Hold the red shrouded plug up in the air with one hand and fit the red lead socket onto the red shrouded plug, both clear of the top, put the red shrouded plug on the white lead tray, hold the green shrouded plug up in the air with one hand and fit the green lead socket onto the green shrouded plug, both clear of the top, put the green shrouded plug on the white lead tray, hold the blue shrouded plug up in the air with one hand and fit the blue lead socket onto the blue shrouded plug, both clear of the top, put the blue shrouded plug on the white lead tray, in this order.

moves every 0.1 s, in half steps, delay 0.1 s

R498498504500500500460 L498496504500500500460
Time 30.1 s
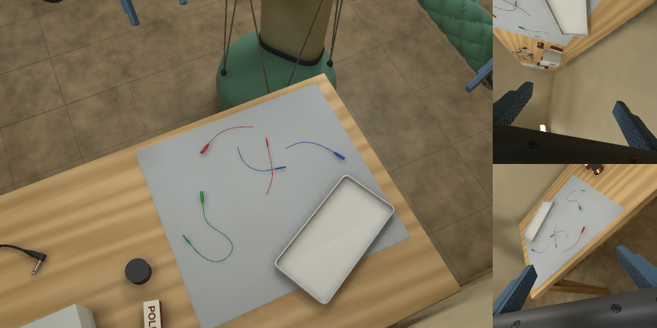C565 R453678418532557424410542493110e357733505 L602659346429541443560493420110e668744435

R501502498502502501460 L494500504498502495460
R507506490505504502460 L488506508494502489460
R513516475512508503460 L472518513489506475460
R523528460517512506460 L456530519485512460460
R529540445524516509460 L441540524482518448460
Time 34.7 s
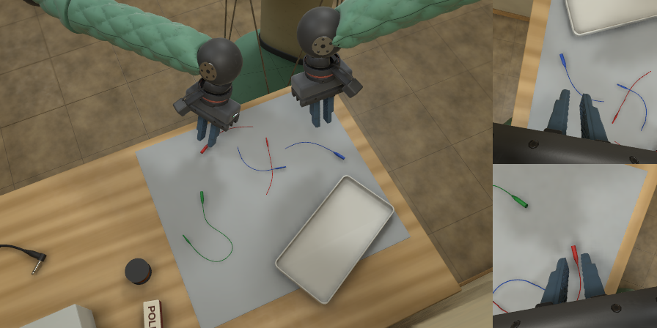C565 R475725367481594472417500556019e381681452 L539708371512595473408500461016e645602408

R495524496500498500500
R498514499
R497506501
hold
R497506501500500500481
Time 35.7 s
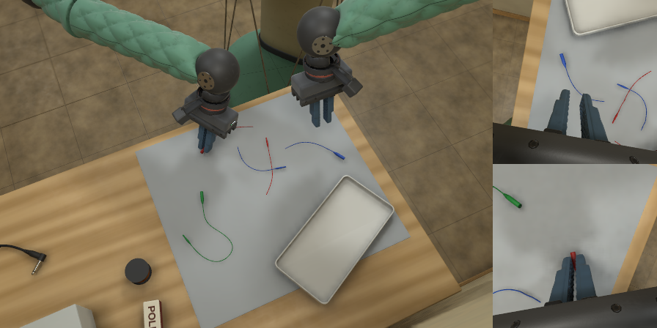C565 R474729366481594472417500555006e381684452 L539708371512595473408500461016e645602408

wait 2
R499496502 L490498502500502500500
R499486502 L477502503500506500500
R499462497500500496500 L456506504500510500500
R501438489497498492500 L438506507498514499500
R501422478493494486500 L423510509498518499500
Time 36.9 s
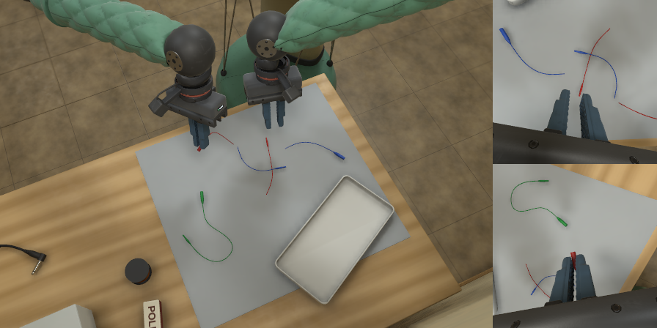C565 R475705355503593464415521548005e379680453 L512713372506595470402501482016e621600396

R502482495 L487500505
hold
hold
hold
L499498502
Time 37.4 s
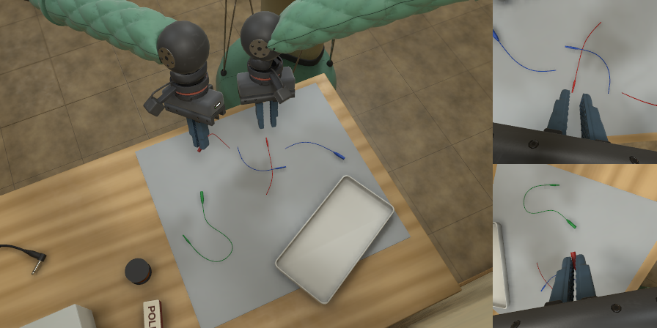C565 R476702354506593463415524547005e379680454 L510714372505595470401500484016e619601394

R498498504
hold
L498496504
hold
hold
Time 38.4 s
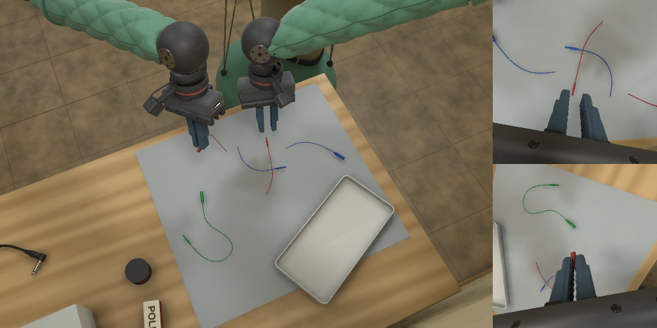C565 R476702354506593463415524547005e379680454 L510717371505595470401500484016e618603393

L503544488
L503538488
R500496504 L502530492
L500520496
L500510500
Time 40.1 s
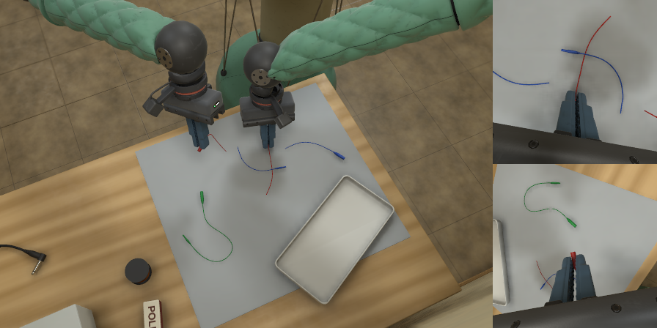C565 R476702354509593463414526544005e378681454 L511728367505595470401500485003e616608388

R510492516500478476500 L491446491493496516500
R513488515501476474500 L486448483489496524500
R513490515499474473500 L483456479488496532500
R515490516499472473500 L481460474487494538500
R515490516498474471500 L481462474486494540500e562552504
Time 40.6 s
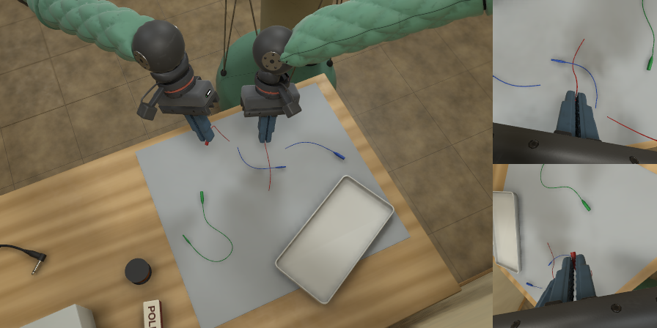C565 R479700357534588468414543527005e375690459 L508716364489592464403481483003e627608393

R515488516498474471500 L479460475486496540500
R512492517495474472500 L480462476488496541500
R514490517495476472500 L480462476490496542500
R514490517494476471500 L480462476490498542500
R514490517494476471500 L480462476492498541500
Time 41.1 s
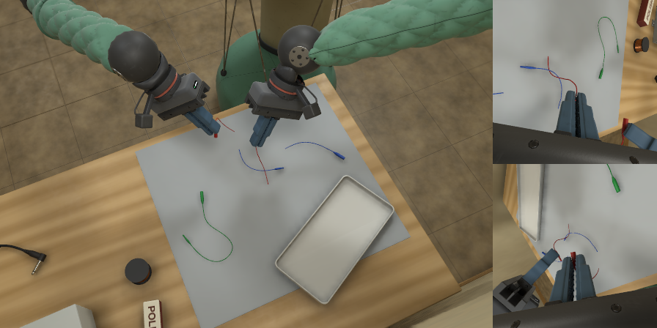C565 R483698361562575477424565506005e374704463 L503706357459579454418446482003e644621396

R515490516494478471500 L480462476492498541500
R515490516494478471500 L480462477493500539500
R517492512495482478500 L482470487494500532500
R520494509495488482500 L486476498497500525500
R522494506497492488500 L489484510497500516500
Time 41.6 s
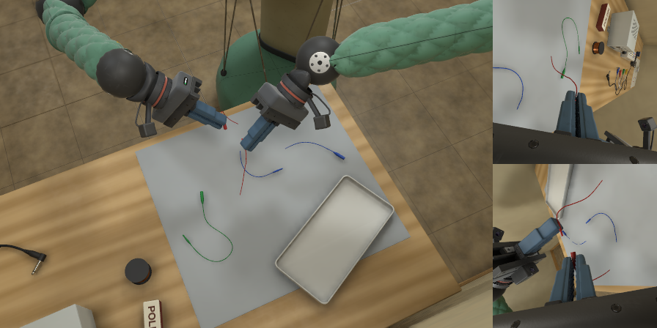C565 R487697364582556487443581488005e378718465 L498698350436558449441421484003e654635397

R521496503 L491490516498500508500
R514494502 L493494515
R508496502 L495496511
Le487488494
L498498505
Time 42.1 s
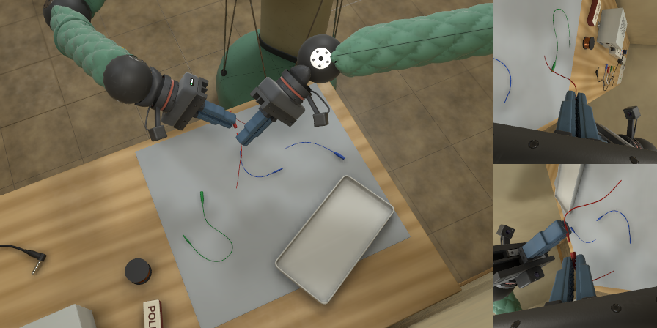C565 R492696364585551489448584485005e381721464 L496696352432552449448416485003e655639397

hold
R501496503
L501496503
hold
hold
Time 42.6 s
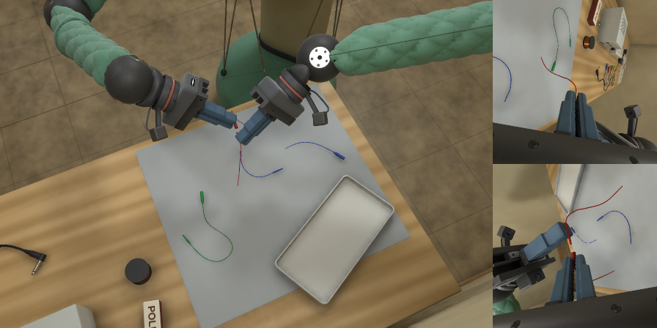C565 R492696364585551489448584485005e381721464 L496696353432552449448416485003e655637397

hold
hold
hold
L499500506502498501500
L499500511504496502500
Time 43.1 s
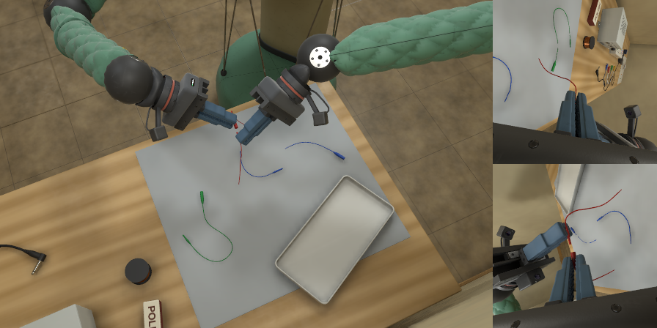C565 R492696364585551489448584485005e381721464 L496696353432552449448416485003e655637398

L500500513504496502500
L499500511504496502500
hold
hold
L501496503
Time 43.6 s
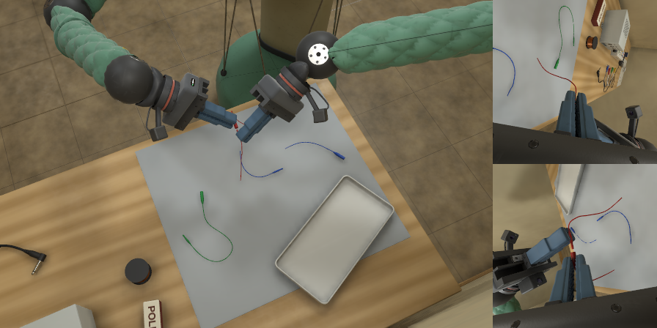C565 R492696364585551489448584485005e381721464 L496697355433553448449416481003e655638397

hold
hold
L498496504
L498496505
hold
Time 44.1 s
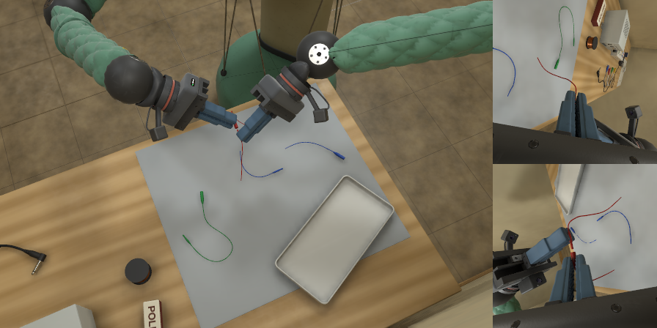C565 R492696364585551489448584485005e381721464 L496697355433553448449416481003e655638397

L498496508
L498496508
L498494508
L496496509
L495496511
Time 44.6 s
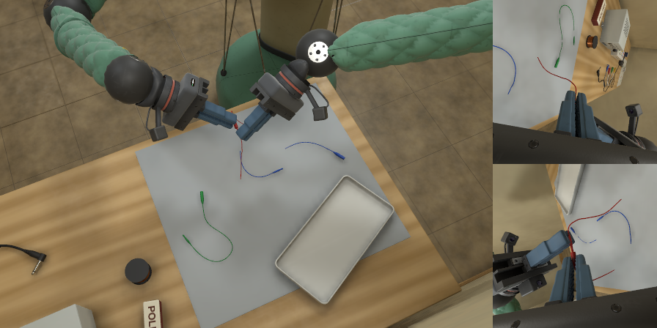C565 R492696364585551489448584485005e381721464 L496696356433553448449416480003e655638397

R499496502 L497496512
L497496512
L497496512
L497496512
L497496512
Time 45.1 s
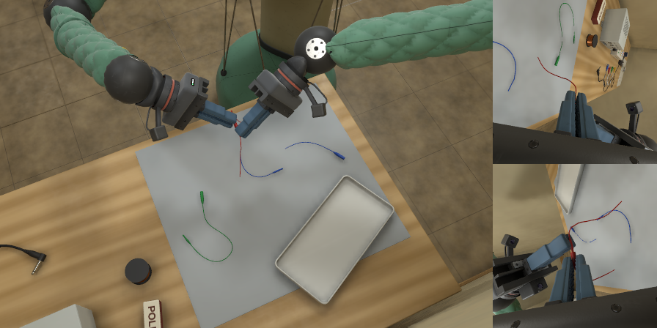C565 R492696364585552490447584485005e381721464 L495696357433553448449416481003e654638397

L497496512
L498498510
hold
L497496507
hold
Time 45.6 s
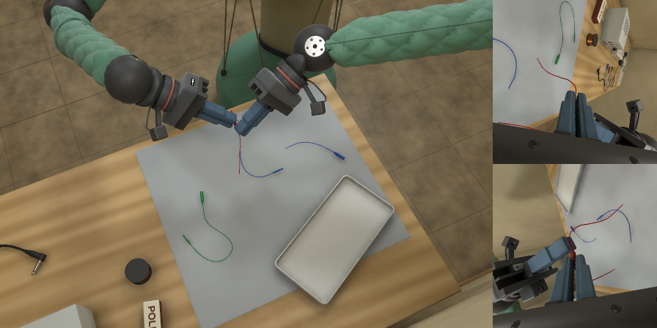C565 R492696364585552490447584485005e381721464 L495696358433553448449416480003e654638397

hold
L499498506
L501498503
L500498500
L501496498
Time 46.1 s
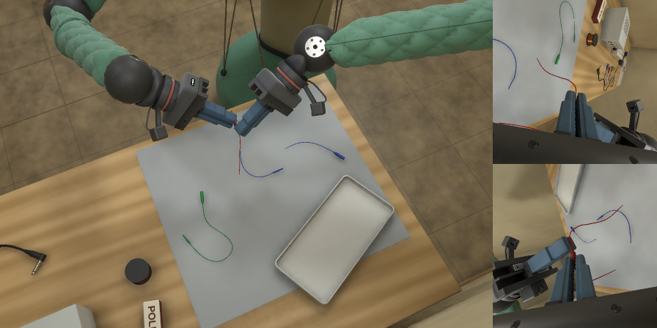C565 R492696364585552490447584485005e381721464 L495696358433553448449416481003e654638397

R499496502498500499500
hold
hold
R500496500
R501496498500500500513
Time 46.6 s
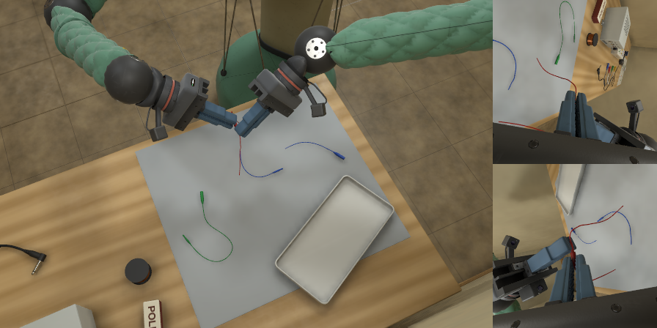C565 R492696364585551489448584485005e381721464 L495696357433553448449416481003e654637397

R501498498
hold
hold
R498494504
R489490504
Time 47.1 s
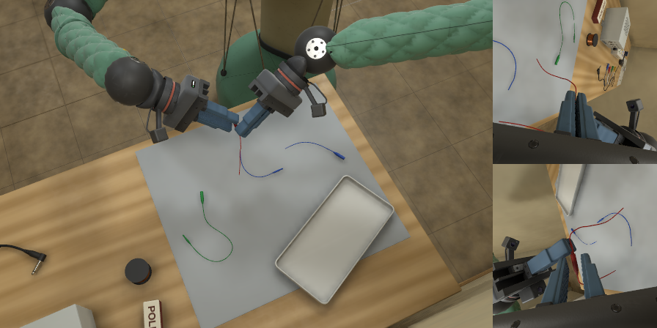C565 R493696363585551489448584485018e382721463 L495696357433553448449416481003e654638397

R480484506
R463480505504502502500
R451476502512508503497 L501498503501500498500
R450482490523518506500 L508498497500500496500
R458494476533528509500 L516496490497504488500
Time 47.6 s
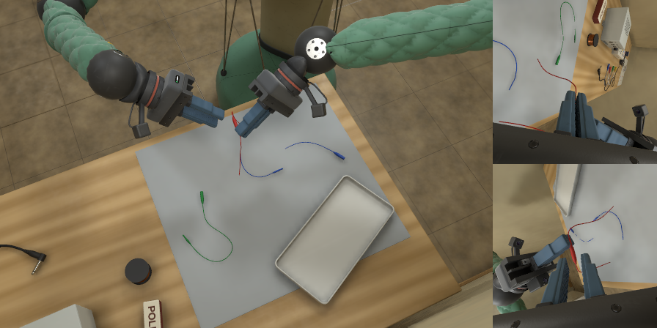C565 R484692363584553489446584492015e378718465 L496696357433554449449417480003e654637397

R469506462545538512500 L534498478495508478500e501474512
R478518452551544514500 L549496465494512469500e502460519
R483522450551550514500 L563498454494516460500e501450522
R481522450551554513500 L571496451495520454500e494444522
R479522449550556512500 L574496448495522449500e493448516
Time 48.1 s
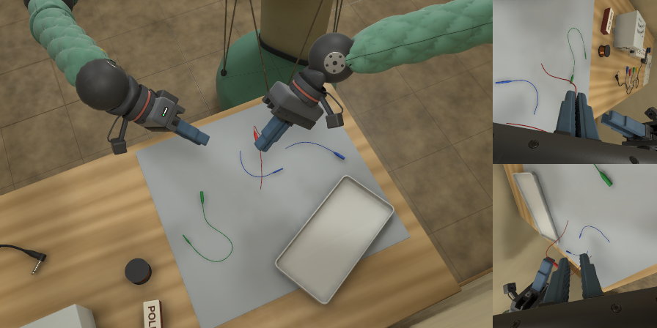C565 R477696351572567484446570547015e376705462 L507697348443567452427432491003e657630402

R482522448547556513500 L575496446496524450500
R483522450543558513500 L574498448499524453500
R482522448541562512500 L577498447499526453500
R483520450537562510500 L574498448501528454500e477480492
R483522450535564510500 L572498449505530456500e474488484
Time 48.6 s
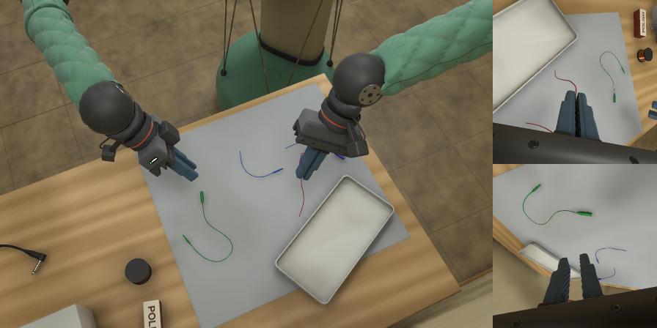C565 R472703337556581481480536591015e380691455 L527697333466585461406468512003e658620408

R479522449533566509500 L572502449507530457500
R483520450532566508500 L567510454506526463500
R481522450529568509500 L561528462507522470500
R483520450524568509500 L550548472505516480500
R483518455521564507500 L540568481501508487500
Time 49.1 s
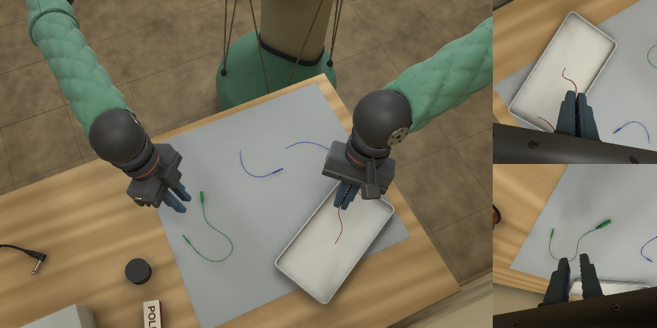C565 R467710323537590478536508593015e388681447 L545702320487595472406497535003e654617406

R486516463515556505500 L532580488
R489510475509540504500 L525582494
R493504486505524502500 L522576495e496538476
R495498496502512501500 L516556499
R499498502 L511540501
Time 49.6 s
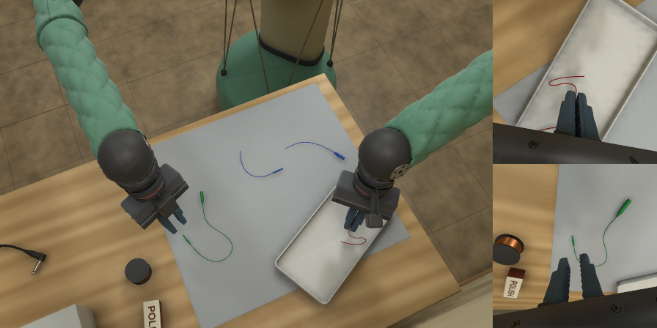C565 R464714315525594477569500573015e395676442 L552723316490596472407500537003e654624402

L504522502
L499508502500500500510
hold
L501496503
hold
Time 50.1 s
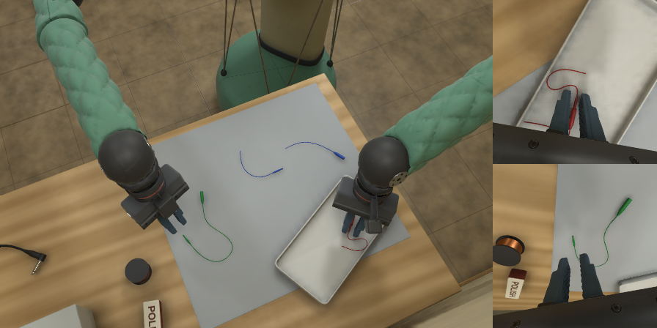C565 R465714315525594476569500572015e395676442 L553728316489596472407500537013e654627401

hold
hold
hold
hold
L498496504
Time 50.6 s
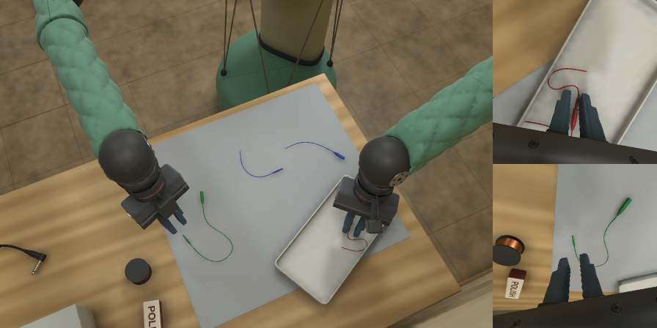C565 R465714315525594476569500572015e395676442 L553728316489596472407500537013e654627401

hold
hold
hold
hold
hold
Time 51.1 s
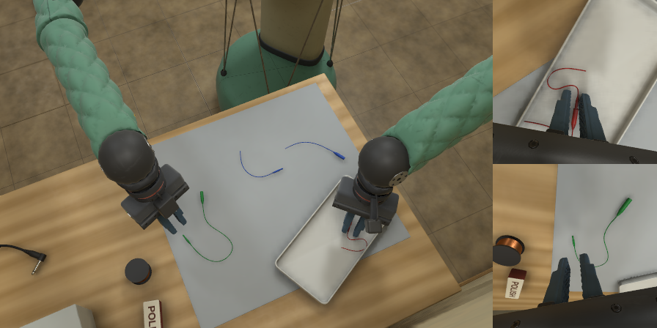C565 R465714315525594476569500572015e395676442 L553728316489596472407500537013e654627401

hold
hold
R503508499 L501484507500500500506
R506522496500498500500 L501472512
R511534494500496500500 L497454516500498500500
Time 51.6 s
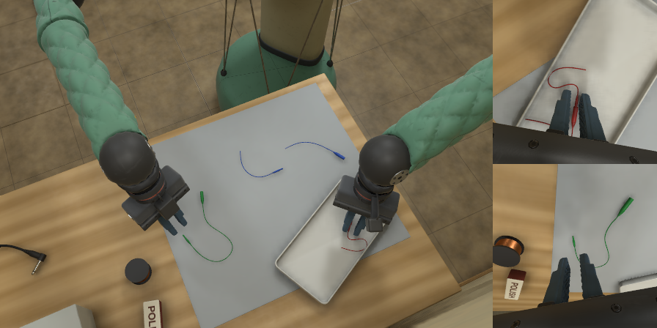C565 R465715314525594477569500572015e396677441 L553726317489596472407500537017e655626402

R513542491 L488442521500496500500
R511544490500498500500 L469442525500490500500
R508538493 L446452526498484499500
R507528494 L420466525498478499500e420450463
R506522496 L404478527498474499500e400448454
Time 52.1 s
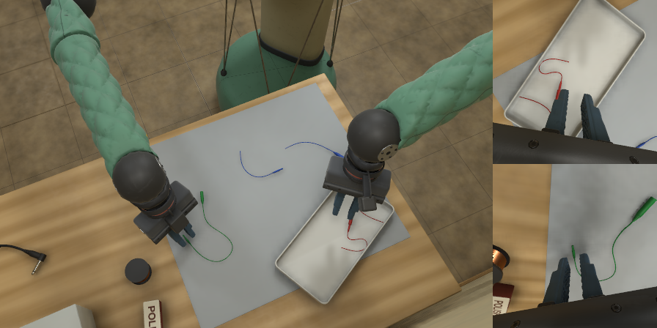C565 R468726311525594477567500574015e400682439 L545714322492595471404501528019e652619403

R503512499 L397486528498472499500e388452451
R501504503499500502485 L398484526497472501500e384452456
L401484525497472501500e383458462
L401484525497472501500e385468463
R501500503 L408488524497476501500e407500458
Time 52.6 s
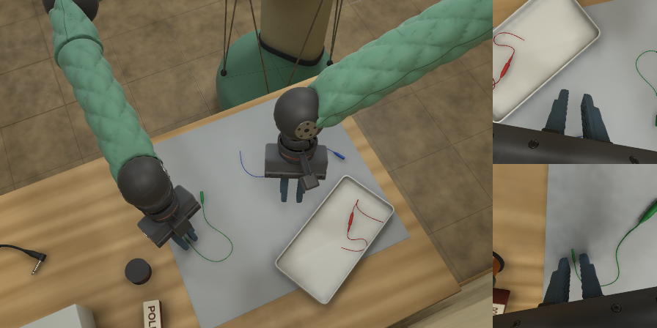C565 R469729311525594477567500574006e402683438 L519710329500595468400501502019e626604395

L424488518497480501500e428516460
L448492513497484501500e449520468
L465492510497490501500e465518475
hold
L494496504
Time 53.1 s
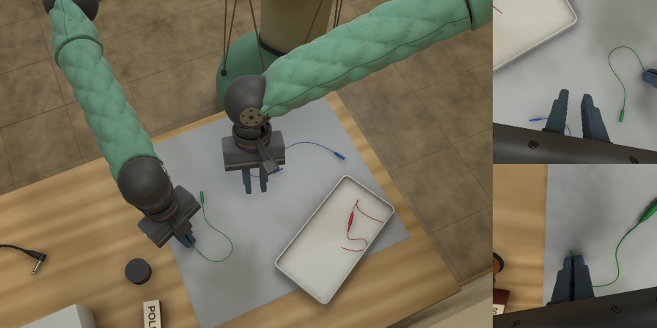C565 R469729311525594477567500574003e402683438 L503709332505594466401501487019e610604389

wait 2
R498500504
hold
L501496503
L501496503
hold
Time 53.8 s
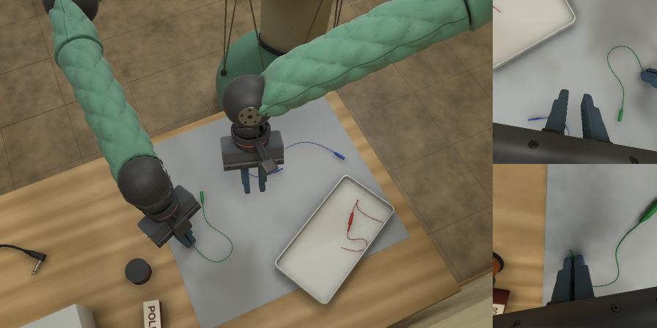C565 R469729311525594477567500574003e402683438 L503709332505594466401500487019e610604389

hold
L499496502
hold
R499496502 L494498504
R499486502 L486498507
R497470503498494499500 L469502510500504500500
R494452504497488497500 L449504514500506500500
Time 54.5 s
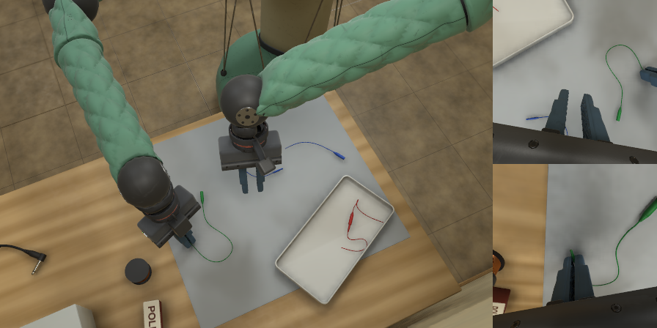C565 R469728310525594477567500574003e402683438 L501709333504594466401500488019e609604388

R487444500495474496500 L430508519500508500500e443532465
R479438497494458493500 L418510522500510500500e440550457
R474442495491448491500 L418514522500510500500e433540463
R474450495489444491500 L423512520499510502500e427522473
R477462498488452492500 L439506518499508502500e438516481
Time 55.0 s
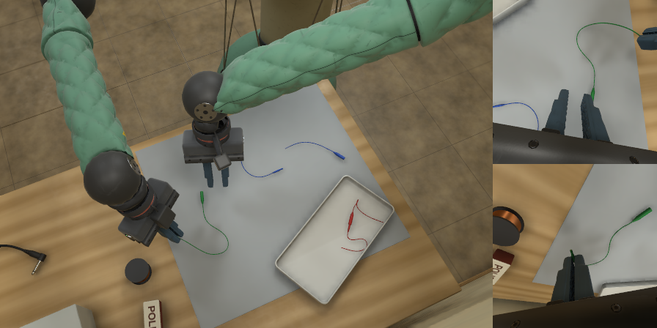C565 R464714309537591482539502592003e401679438 L482713337502594466400501496019e596608383

R485474500492468494500 L459500512e457520483
R493484501495482496500 L479500508500502500500e474520486
Le483518488
hold
hold
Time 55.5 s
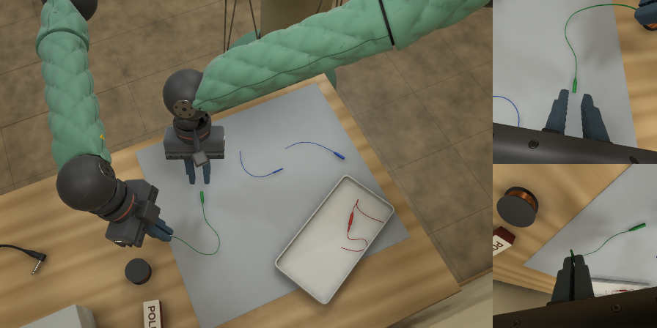C565 R461710308544589487518506598003e403679437 L475714339501594466400500499019e588609381

R498496504 L498496504
hold
L498496504
L498496504
hold
R498496504
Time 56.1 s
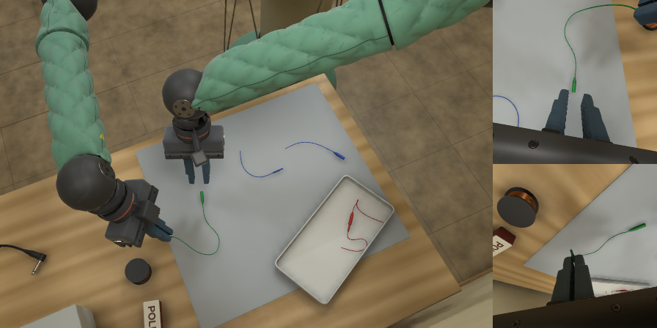C565 R461710309544589487518506598003e403679437 L474714339501594466400500499019e588609381

hold
hold
L498508499500498500500e487526485
L498522495500494500500e483536479
L501538489500488500500e479550473
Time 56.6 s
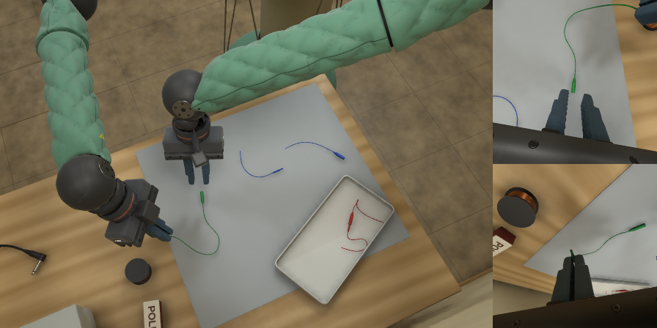C565 R461710309544589487518506598003e403679437 L474715339501594466400500498019e588610380

L500544487500486500500e478552472
L500544485500488500500e479552475
L501538489497490501500e481546478
R500494504 L502528492e484540482
L500518496
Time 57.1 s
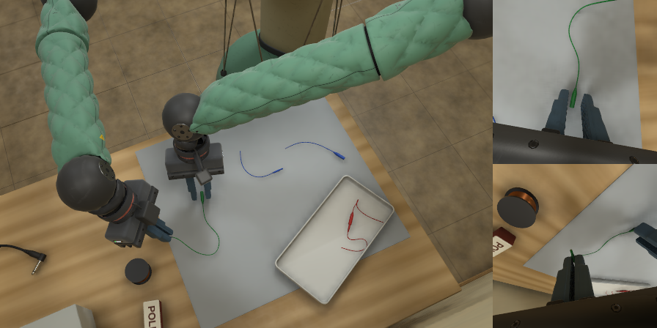C565 R461710308544589487518506598003e403679437 L474727335504594466401500487019e585620376

L501510498500500500500
L499504502
L499500502
L499500502500500500481
hold
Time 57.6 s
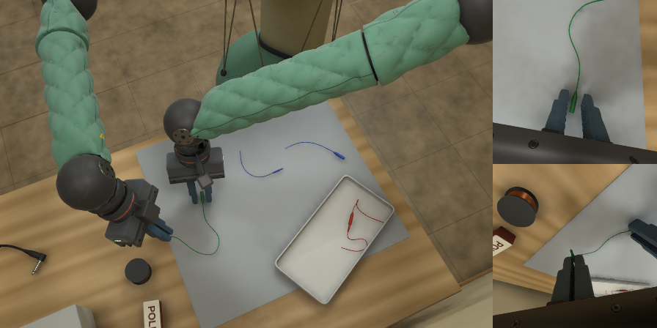C565 R461710309544589487518506598003e403679437 L475729334504594466401500487019e585622375

hold
hold
hold
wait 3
R500494509498492499500 L499490502
R501492516496482498500 L499480502
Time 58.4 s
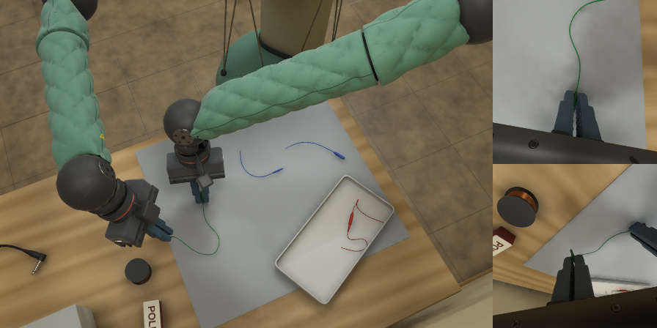C565 R461710309544589487518506598003e403679437 L475729334504594467401500487006e585622375

R503488528494468495500 L498464504498500504500
R507484538491454491500 L500452504496500509500e517502501
R509480548487442490500 L501446503494498517500e536504503
R509480552486432487500 L503448499490498526500e548510505
R509480557484428482500 L503454499489496533500e562516504
